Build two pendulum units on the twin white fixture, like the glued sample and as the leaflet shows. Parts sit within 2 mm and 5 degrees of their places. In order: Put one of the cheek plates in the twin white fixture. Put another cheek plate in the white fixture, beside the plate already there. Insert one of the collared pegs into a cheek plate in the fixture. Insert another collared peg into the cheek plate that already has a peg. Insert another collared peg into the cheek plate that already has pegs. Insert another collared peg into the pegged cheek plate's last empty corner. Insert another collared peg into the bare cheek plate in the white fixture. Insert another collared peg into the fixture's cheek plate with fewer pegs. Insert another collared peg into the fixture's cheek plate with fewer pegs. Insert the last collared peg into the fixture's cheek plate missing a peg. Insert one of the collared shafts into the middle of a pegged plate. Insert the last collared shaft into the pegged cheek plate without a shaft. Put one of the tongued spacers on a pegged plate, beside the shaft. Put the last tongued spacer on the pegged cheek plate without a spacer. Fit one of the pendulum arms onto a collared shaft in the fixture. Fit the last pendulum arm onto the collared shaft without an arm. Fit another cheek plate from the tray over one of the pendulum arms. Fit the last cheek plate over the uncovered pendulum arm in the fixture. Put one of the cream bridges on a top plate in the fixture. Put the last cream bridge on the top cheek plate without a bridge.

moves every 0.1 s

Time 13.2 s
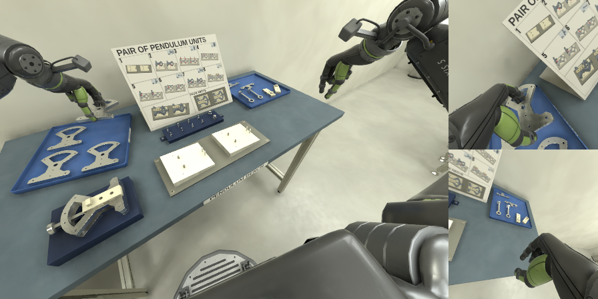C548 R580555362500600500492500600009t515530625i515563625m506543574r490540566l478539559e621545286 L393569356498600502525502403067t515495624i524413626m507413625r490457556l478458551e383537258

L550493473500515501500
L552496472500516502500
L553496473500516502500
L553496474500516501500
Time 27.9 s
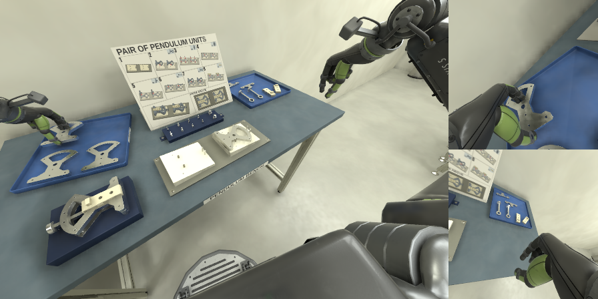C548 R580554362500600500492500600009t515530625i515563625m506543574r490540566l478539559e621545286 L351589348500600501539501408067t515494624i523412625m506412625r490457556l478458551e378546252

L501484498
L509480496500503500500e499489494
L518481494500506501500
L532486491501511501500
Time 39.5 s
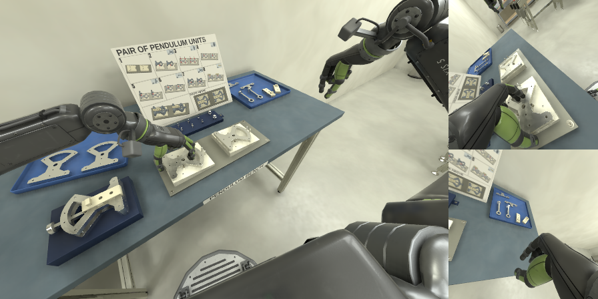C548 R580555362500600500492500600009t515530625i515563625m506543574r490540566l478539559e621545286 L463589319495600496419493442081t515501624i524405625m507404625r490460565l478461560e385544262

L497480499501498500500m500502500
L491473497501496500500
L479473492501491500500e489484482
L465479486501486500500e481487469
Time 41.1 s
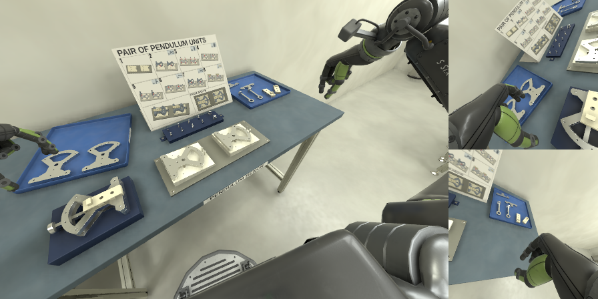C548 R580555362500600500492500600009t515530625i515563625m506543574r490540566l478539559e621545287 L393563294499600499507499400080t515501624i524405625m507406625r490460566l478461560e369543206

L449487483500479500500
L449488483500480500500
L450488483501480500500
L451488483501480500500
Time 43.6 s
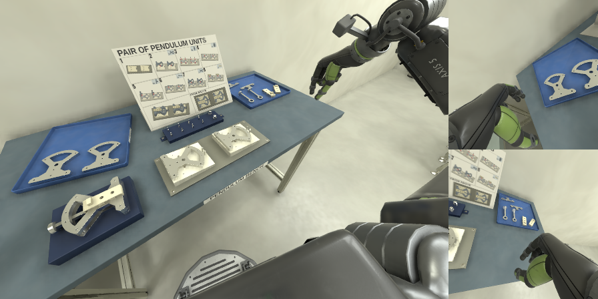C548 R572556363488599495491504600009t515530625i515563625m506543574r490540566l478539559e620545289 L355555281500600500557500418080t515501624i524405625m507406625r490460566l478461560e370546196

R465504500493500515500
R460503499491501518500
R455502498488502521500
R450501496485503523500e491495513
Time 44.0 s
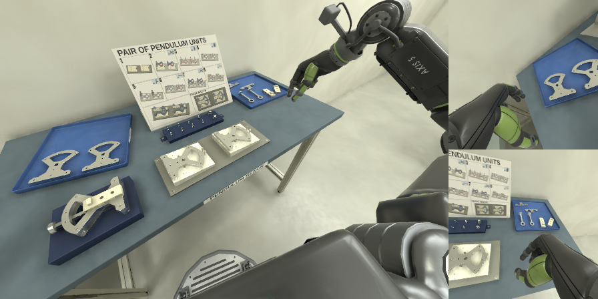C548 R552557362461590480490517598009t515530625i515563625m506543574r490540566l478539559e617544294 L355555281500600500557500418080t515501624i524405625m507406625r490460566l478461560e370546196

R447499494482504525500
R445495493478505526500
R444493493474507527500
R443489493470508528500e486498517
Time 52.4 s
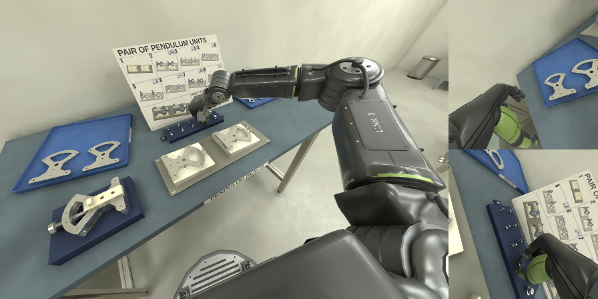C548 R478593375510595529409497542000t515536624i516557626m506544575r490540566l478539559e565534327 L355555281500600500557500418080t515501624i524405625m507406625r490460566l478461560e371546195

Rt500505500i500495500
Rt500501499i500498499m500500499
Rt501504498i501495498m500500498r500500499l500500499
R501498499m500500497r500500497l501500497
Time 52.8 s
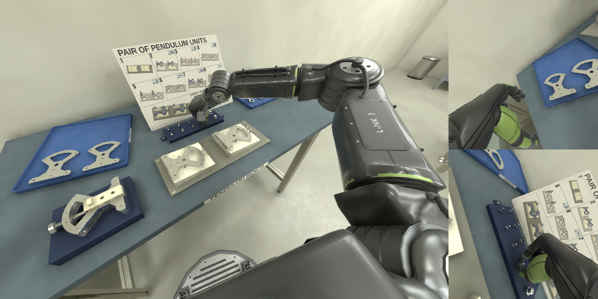C548 R478593375510595529409497542000t515537624i516555626m506544574r490540566l478539559e566534327 L355555281500600500557500418080t515501624i524405625m507406625r490460566l478461560e371546195

R501496499t501506499i501495499m500500497
R501492499t500506499m500500497r500500497
R501489500m500500497r500501498l500501498
R501487499
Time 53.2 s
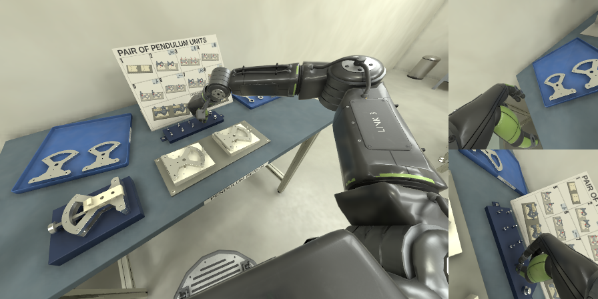C548 R478590375510595529409497542000t515538624i516556626m506544570r490540562l479539556e566533327 L355555281500600500557500418080t515501624i524405625m507406625r490460566l478461560e371546195

R501486497
R504485494
R513486489
R525488483499500501500
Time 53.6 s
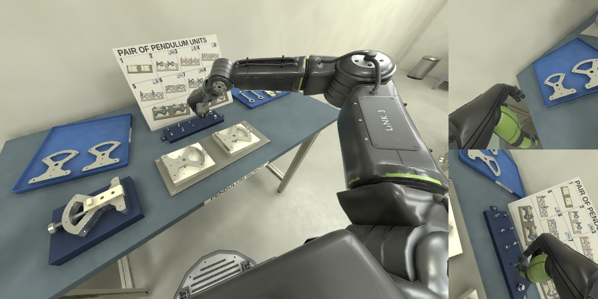C548 R480585372510595529409497542000t515538624i516556626m506544569r490541561l479540555e569530325 L355555281500600500557500418080t515501624i524405625m507406625r490460566l478461560e371546195

R538490477e541496486
R548491473499500502500e549498480
R552492470498500502500e555503474
R553493470498500502500e554508470
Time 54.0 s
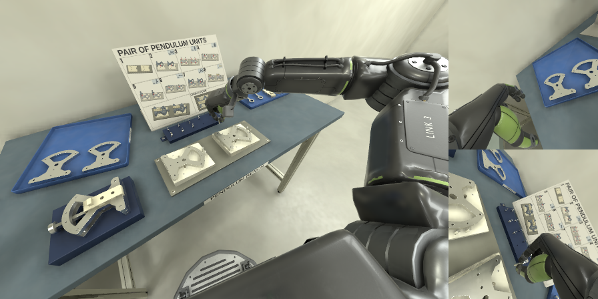C548 R498581362507596528409495542000t515538624i516556626m506544569r490541561l479540555e589530317 L355555281500600500557500418080t515501624i524405625m507406625r490460566l478461560e371546195

R552493471498500502500e551513467
R549495472498500502500e546516465
R541497477e538514467
R532500483498499500500
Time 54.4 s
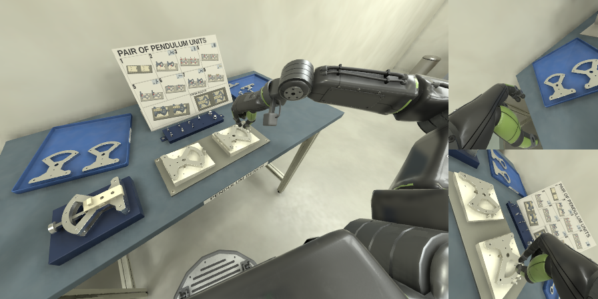C548 R518579350504596527410492542000t515538624i516556626m506544569r490541561l479540555e609536303 L355555281500600500557500418080t515501624i524405625m507406625r490460566l478461560e370546195

R519505491
R509507497499500500500
R504505500
hold
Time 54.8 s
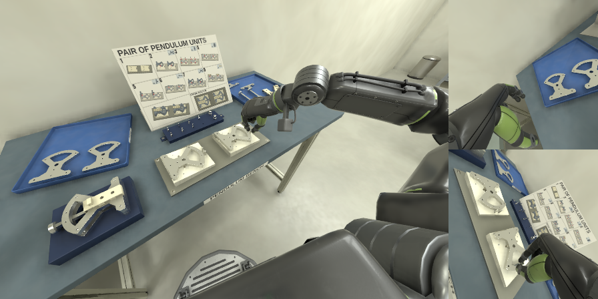C548 R523581348504597525409493541000t515538624i516556626m506544569r490541561l479540555e613539298 L355555281500600500557500418080t515501624i524405625m507406625r490460566l478461560e371546195

hold
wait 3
R500500501
hold
hold
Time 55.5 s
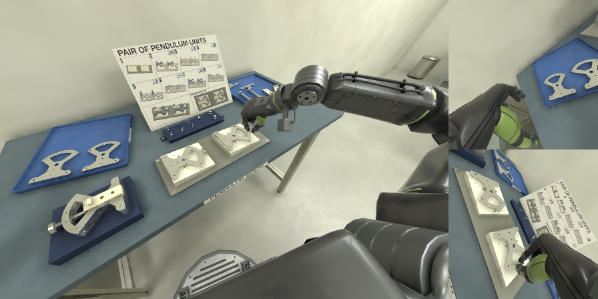C548 R523581348504597525409493541000t515538624i516556626m506544569r490541561l479540555e613539299 L355555281500600500557500418080t515501624i524405625m507406625r490460566l478461560e371546195

R500499500
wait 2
R501504499
R500509499
R500511499
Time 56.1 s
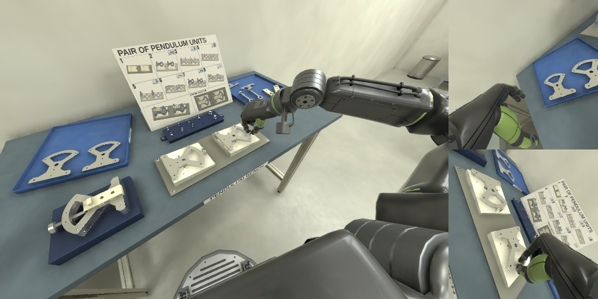C548 R523584348504597525409493541000t515538624i516556626m506544569r490541561l479540555e613540299 L355555281500600500557500418080t515501624i524405625m507406625r490460566l478461560e371546195

R500509500
R501505500
Rt501504499i501494498m500500499r500501499
hold
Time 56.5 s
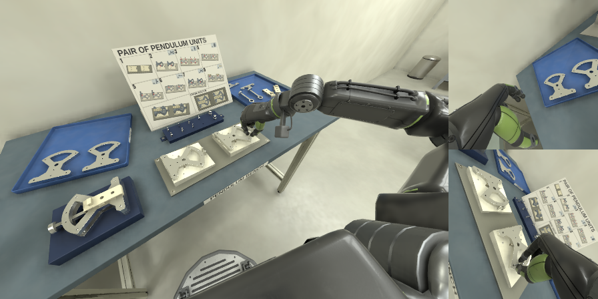C548 R523586348504597525409493542000t515537625i517555626m506544568r490541561l479540555e613540299 L355555281500600500557500418080t515501624i524405625m507406625r490460566l478461560e371546195

hold
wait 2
R501500500
R500501500
R500501500
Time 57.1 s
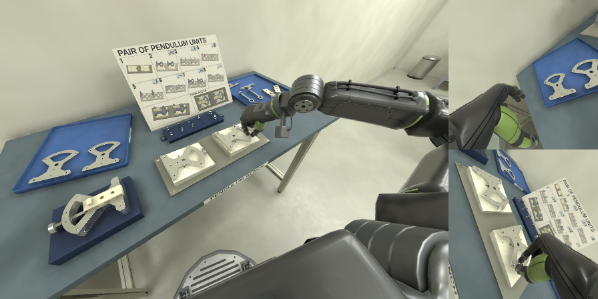C548 R523586348504597525409493542000t515537625i517555626m506544568r490542561l479540555e613540299 L355555281500600500557500418080t515501624i524405625m507406625r490460566l478461560e371546195

R500501500
hold
R501500500
R501500500
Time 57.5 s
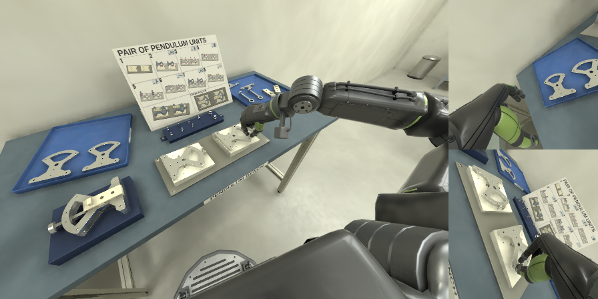C548 R523586348504597525409493541000t515537625i517555626m506544568r490542561l479540555e613540299 L355555281500600500557500418080t515501624i524405625m507406625r490460566l478461560e371546195

hold
R500500500
hold
R501501500
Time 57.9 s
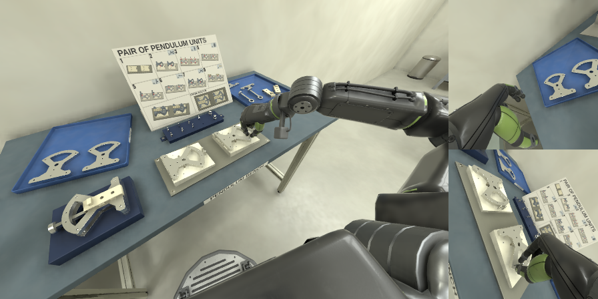C548 R523586348504597525409493542000t515537625i517555626m506544568r490542561l479540555e613541299 L355555281500600500557500418080t515501624i524405625m507406625r490460566l478461560e371546195

R501502499
hold
R501502500
R501502500
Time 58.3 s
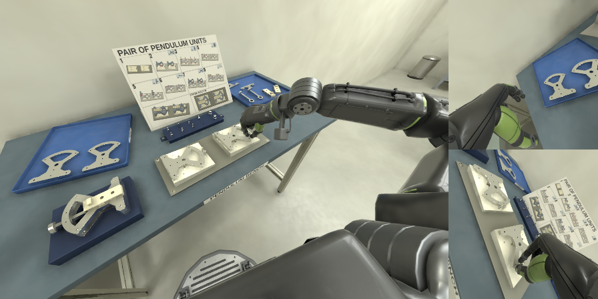C548 R523587348504597525409493541000t515537625i517555626m506544568r490542561l479540555e613541299 L355555281500600500557500418080t515501624i524405625m507406625r490460566l478461560e371546195

R501502500
hold
hold
hold
Rt500503499i500497499
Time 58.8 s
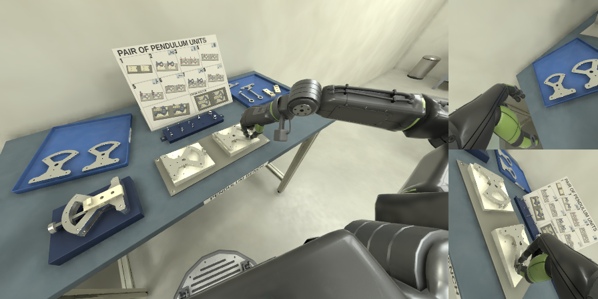C548 R523588348504597525409493542000t516537625i517555626m506544568r490542561l479540555e613541299 L355555281500600500557500418080t515501624i524405625m507406625r490460566l478461560e371546195

Rt499500500i500499500
Rt500498500i500502500
Rt500496500i500504500
Rt500492499i499509499m500500502r500500501l500500501
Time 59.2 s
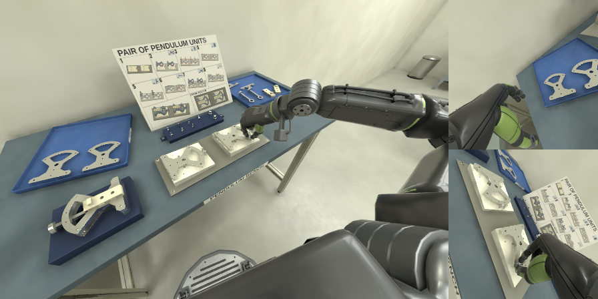C548 R523588348504597525409493542001t515535625i516557626m506544568r490542561l479540555e613541299 L355555281500600500557500418080t515501624i524405625m507406625r490460566l478461560e371546195

Rt500494500r500500502l500499502
R500500499t500497500i499504500m500500502l500499503
Rm500500502r500500502
Rt500501500m500500502r499500502l500500502
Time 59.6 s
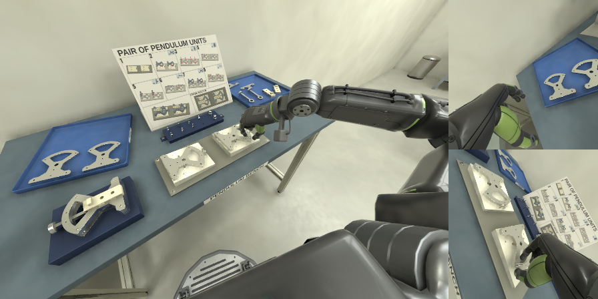C548 R523588348504597525409493542010t515529625i515564626m506544571r490542563l478539558e613541299 L355555281500600500557500418080t515501624i524405625m507406625r490460566l478461560e371546195

Rm500500502
Rm500500502r500499501
Rm500500502r500499501
hold
R501495499r500499501
R500489498
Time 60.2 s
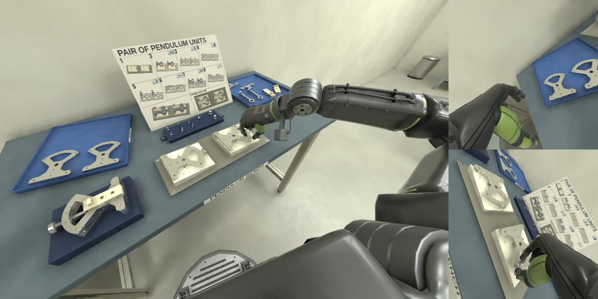C548 R523587348504597525409493542009t515530625i515564626m507544574r490540565l478539559e613541299 L355555281500600500557500418080t515501624i524405625m507406625r490460566l478461560e371546195

R496483498500501500500r500500501
R489480501500503500500
R479484511500506499500
R467494522499510499500e464477532
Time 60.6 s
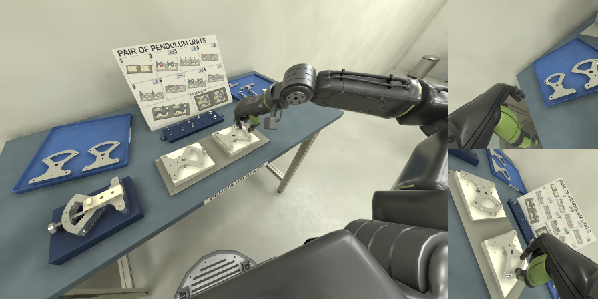C548 R516580351506597525412494547009t515530625i515564626m507544574r490540566l478539559e609537303 L355555281500600500557500418080t515501624i524405625m507406625r490460566l478461560e370546196

R457500530499513498500
R453502534501514498500
R451503534501514498500
R451503534501514498500e436489528
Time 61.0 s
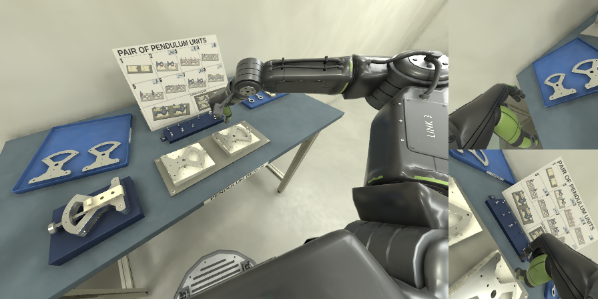C548 R496582364515597522424497564009t515530625i515564626m507544574r490540566l478539559e586529319 L355555281500600500557500418080t515501624i524405625m507406625r490460566l478461560e371546195

R452503534502514498500e434492522
R454503534503514498500e434497517
R458503531503513499500e438500511
R465504526502511499500
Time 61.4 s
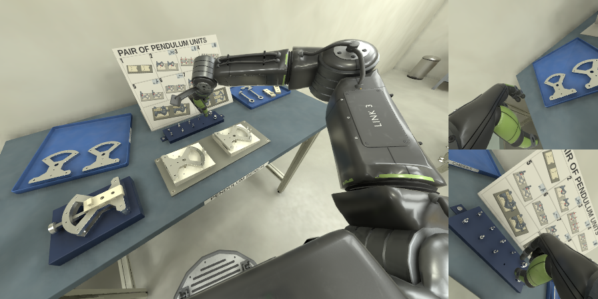C548 R477583378522595520438498578009t515530625i515564626m507544574r490540566l478539559e558526326 L355555281500600500557500418080t515501624i524405625m507406625r490460566l478461560e371546195

R477506519502507499500
R489508512502504499500
R498506506501502500500
R501503502
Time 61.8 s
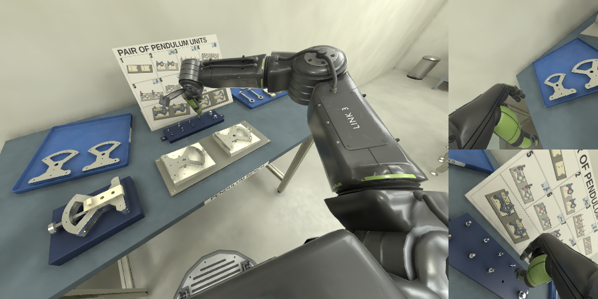C548 R472586383524595520442498582009t515530625i515564626m507544574r490540566l478539559e546529327 L355555281500600500557500418080t515501624i524405625m507406625r490460566l478461560e371546195

hold
hold
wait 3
R502498499
hold
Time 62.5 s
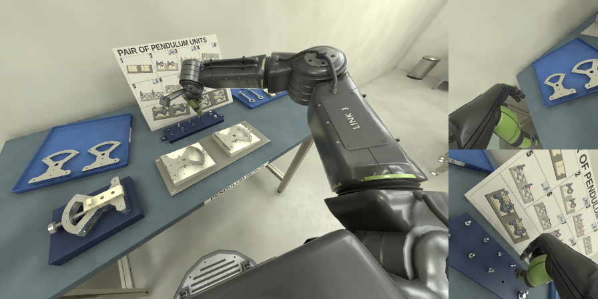C548 R472586383524595520442497581009t515530625i515564626m507544574r490540566l478539559e547529327 L355555281500600500557500418080t515501624i524405625m507406625r490460566l478461560e371546195

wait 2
Rt500504499i500496499r500500499
Rt500505499i500494499m500500498r500500497l501500498
Rt500503499i500497499m499500500r500500499l501500500
Rt500499500i500502500m500500501r500500501
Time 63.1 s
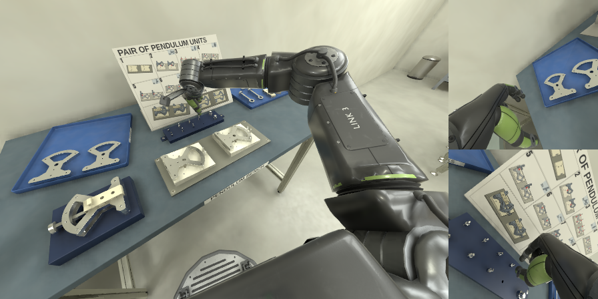C548 R472586383524595520442497581003t515534624i516559625m506544573r490540564l479539558e547529327 L355555281500600500557500418080t515501624i524405625m507406625r490460566l478461560e371546195

Rt500498501
Rl500500501
hold
R502503499
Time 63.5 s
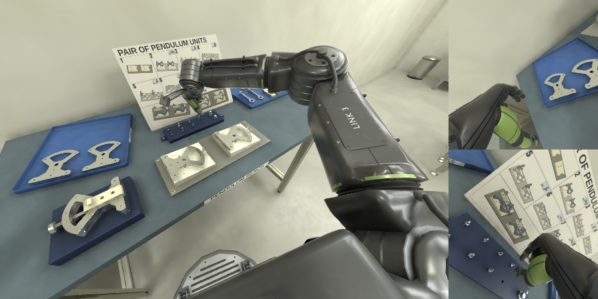C548 R472586383524595520442497581006t515532625i516562625m507544574r490540566l479539559e547529327 L355555281500600500557500418080t515501624i524405625m507406625r490460566l478461560e371546195

R502510499
R502514500
R501514500
R501511500
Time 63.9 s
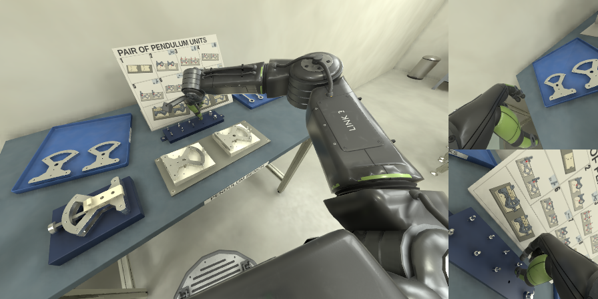C548 R473592383524595520442497581006t515532625i516562625m507544574r490540566l479539559e547532328 L355555281500600500557500418080t515501624i524405625m507406625r490460566l478461560e371546195

hold
hold
hold
Rt500506500i500497501
hold
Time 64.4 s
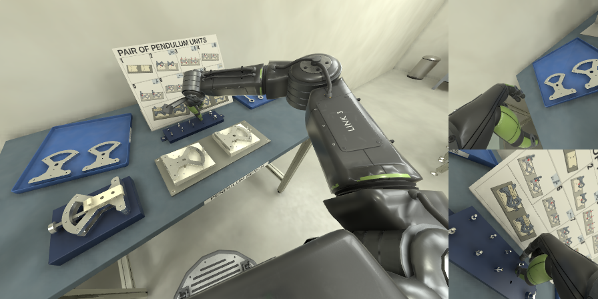C548 R473593383524595520442497581003t515535625i516561626m507544574r490540566l479539560e546533328 L355555281500600500557500418080t515501624i524405625m507406625r490460566l478461560e371546195

Rt500506500i500495500
R501500500t501506500i501493500
Rt501504500i501494500
Rt501504499i501497499
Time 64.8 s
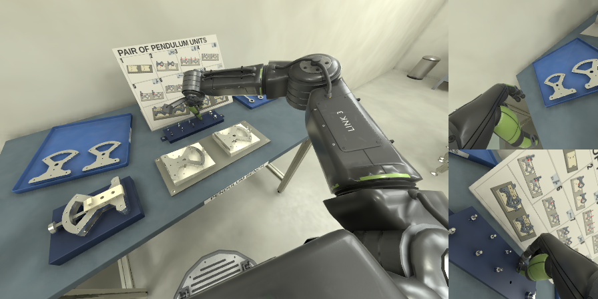C548 R473593383524595520442497581000t514538625i516557627m507544574r490540566l479539560e546533328 L355555281500600500557500418080t515501624i524405625m507406625r490460566l478461560e371546195

Rt501507497i501495497m500500498r500500498l500500499
R501500499m500500497r500500497l500500497
Rm500500497r500500497
Rm500500497r500500497l501500498
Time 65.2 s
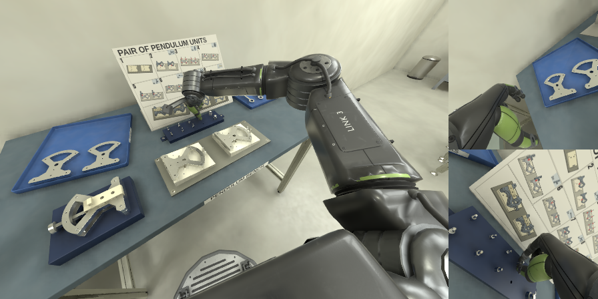C548 R473593383524595520442497581000t514539624i516557625m507544571r490540562l479539557e546533328 L355555281500600500557500418080t515501624i524405625m507406625r490460566l478461560e371546195

hold
Rt502506499m500500498r500501498l500501499
hold
hold
R501497500
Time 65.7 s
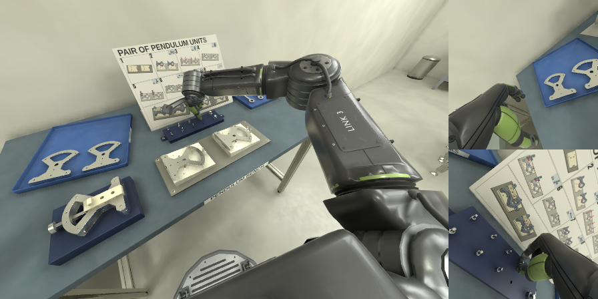C548 R473593383524595520442497581000t514539625i516557625m507544569r490541561l478540555e546533328 L355555281500600500557500418080t515501624i524405625m507406625r490460566l478461560e371546195

R501493500
R501489500
R501487499
R500485498
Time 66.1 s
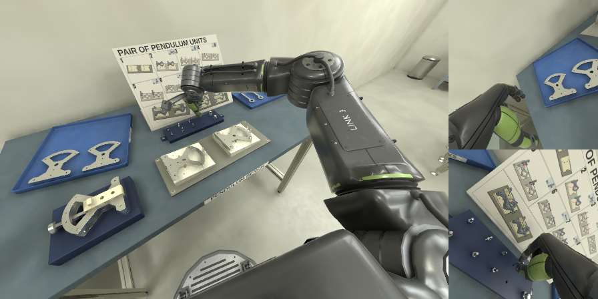C548 R472589383524595520442497581000t515539625i516557625m507544569r490541561l478540555e547531327 L355555281500600500557500418080t515501624i524405625m507406625r490460566l478461560e371546195

R501484496
R510486491500500501500e512489497
R524489487500500502500e527488497
R540491482499500502500e544491495
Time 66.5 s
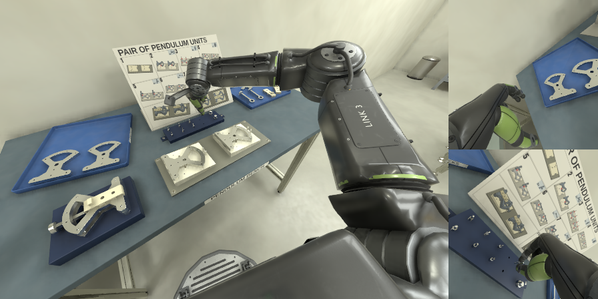C548 R479584379522595521442496581000t515539625i516557625m507544569r490541561l478540555e553527326 L355555281500600500557500418080t515501624i524405625m507406625r490460566l478461560e371546195

R552494479498500503500e555495492
R557496477497500503500e560498487
R556495476498500503500
R549498479498500502500
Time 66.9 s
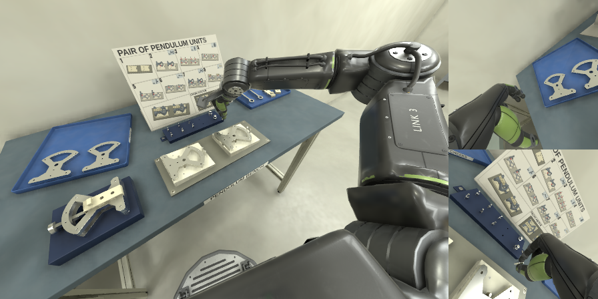C548 R501582369518597518442495581000t515539625i516557625m507544569r490541561l478540555e578526321 L355555281500600500557500418080t515501624i524405625m507406625r490460566l478461560e371546195

R540501484498500501500
R526505491
R514507496499500500500
R505505499
